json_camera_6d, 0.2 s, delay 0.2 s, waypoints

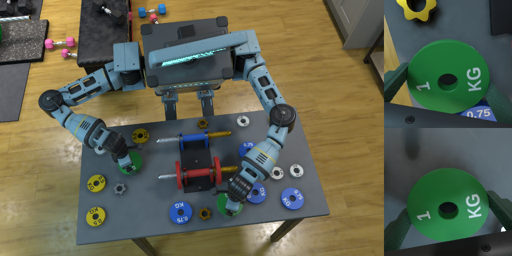R -278 154 1429, 13 45 88, 39 79 -47, 108. L 158 310 1317, -7 48 87, 29 -83 48, 108. Base. Camera 2151, -2 -49 -87
{"right": {"position": [-0.278, 0.154, 1.429], "rotation": [0.911, -0.405, 0.072, 0.390, 0.795, -0.465], "gripper": 0.108}, "left": {"position": [0.158, 0.310, 1.317], "rotation": [-0.956, -0.283, 0.078, 0.285, -0.830, 0.479], "gripper": 0.108}, "base": [0.000, 0.000, 0.000]}

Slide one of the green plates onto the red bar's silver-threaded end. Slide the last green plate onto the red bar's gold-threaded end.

{"right": {"position": [-0.256, 0.162, 1.403], "rotation": [0.846, -0.491, -0.207, 0.338, 0.795, -0.503], "gripper": 0.098}, "left": {"position": [0.182, 0.268, 1.294], "rotation": [-0.907, -0.367, -0.208, 0.209, -0.819, 0.534], "gripper": 0.098}, "base": [0.000, 0.000, 0.000]}
